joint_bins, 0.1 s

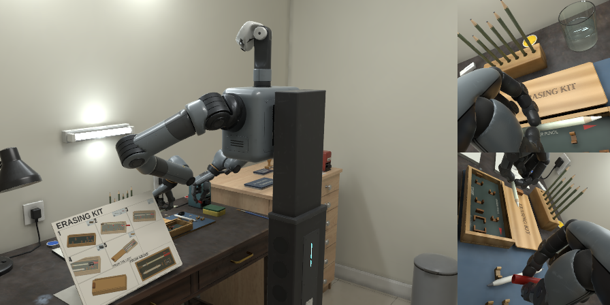R joints 43 66 -87 113 29 -17 31, 475 -108 104, 7 7 -99, 53 84 10, 0, tips 16 37 123, 24 58 124, 6 45 63, -13 42 56. L joints 45 52 -88 116 18 -72 117, 472 97 104, -9 -16 -98, -92 -37 15, 0, tips 17 -37 108, 24 -52 110, 6 -45 63, -14 -43 56. Torso joints 755. Base. Camera -901 1301 696, 64 -75 -19, -76 -65 0

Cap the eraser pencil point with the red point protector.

97 120 156 133 96 118 149 0 128 128 128 128 128 128 128 128 128 128 128 128 128 128 128 128 128 128 128 0 128 128 128 128 128 128 128 128 128 128 128 128 128 128 128 128
